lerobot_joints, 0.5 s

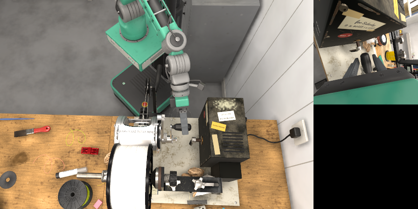R joints -77 0 32 85 15 17 107, 292 599 156, 41 61 -68, 48 49 73, 48. Torso joints 514. Camera 540 733 1069, -24 -29 -93, -73 68 -2
{"j1.pos": -76.6, "j2.pos": -0.3, "j3.pos": 31.7, "j4.pos": 85.5, "j5.pos": 15.3, "j6.pos": 17.4, "j7.pos": 107.0, "grip.pos": 44, "t1.pos": 513.8}

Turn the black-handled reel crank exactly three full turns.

{"j1.pos": -81.7, "j2.pos": -16.9, "j3.pos": 28.9, "j4.pos": 96.7, "j5.pos": 20.3, "j6.pos": 25.7, "j7.pos": 106.3, "grip.pos": 59, "t1.pos": 513.8}
